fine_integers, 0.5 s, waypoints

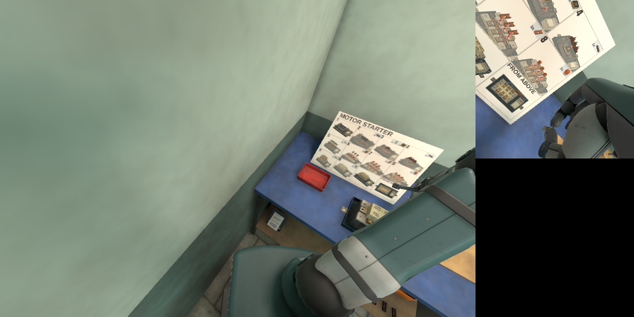R 406 -494 144, -10 -24 -97, 78 -62 7, 0, tips 19 35 107, 19 55 108, 7 44 67. Base. Camera 16 180 805, 62 6 -78, 9 -100 0
40568,-49408,14447,26644,12810,-2944,0,1864,3452,10668,1861,5508,10829,663,4381,6723,0,0,0

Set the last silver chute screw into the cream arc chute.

43096,-39125,14325,21505,16822,-5300,54,1845,3667,10552,1873,5238,10689,649,4392,6692,6,0,1
